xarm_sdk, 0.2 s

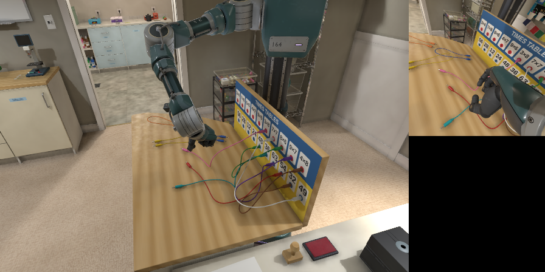R 395 -268 177, -15 -29 -95, -90 44 1, 13, tips 17 28 107, 18 67 107, 6 44 74, -10 40 66, -21 39 59. Base. Camera 1073 -39 689, -80 -23 -55, -26 97 -4
arm.set_servo_cartesian([394.9, -267.8, 177.0, 179.6, -18.9, -115.9])
arm.set_gripper_position(112)
arm.move_thumb(16.9, 27.7, 106.6)
arm.move_index(17.5, 66.6, 107.4)
arm.move_middle(6.4, 43.9, 73.9)
arm.move_ring(-10.2, 40.4, 65.5)
arm.move_little(-21.4, 39.5, 59.1)
base.move(0.0, 0.0, 0.0)

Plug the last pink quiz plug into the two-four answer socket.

arm.set_servo_cartesian([393.0, -261.4, 146.8, 180.0, -23.3, -98.5])
arm.set_gripper_position(113)
arm.move_thumb(16.7, 27.4, 106.1)
arm.move_index(17.7, 67.3, 107.2)
arm.move_middle(6.4, 44.0, 74.1)
arm.move_ring(-10.3, 40.4, 65.1)
arm.move_little(-21.0, 39.5, 59.1)
base.move(-0.1, 0.1, 0.0)
